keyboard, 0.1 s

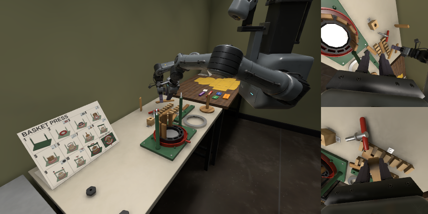R -4 558 1272, 9 97 -24, -1 24 97, 29. L 40 387 959, -20 84 50, -19 -53 83, 30. Base. Camera 664, -1 44 90, 100 2 0

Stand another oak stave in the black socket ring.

R> r6 s11 k1 e4 l2 x29 L> a1 r10 i3 q1
